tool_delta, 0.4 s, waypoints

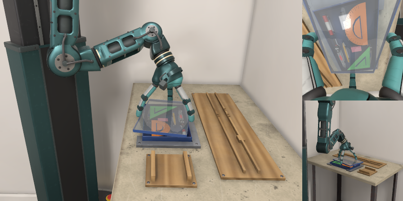R 57 380 770, 1 100 -1, -75 1 66, 148, tips 0 -94 146, 80 46 147, -77 44 150. Base. Camera 427, 1 41 91, 100 -2 0

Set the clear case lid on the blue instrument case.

R478524519499499478500t501512505i488487506m508492504
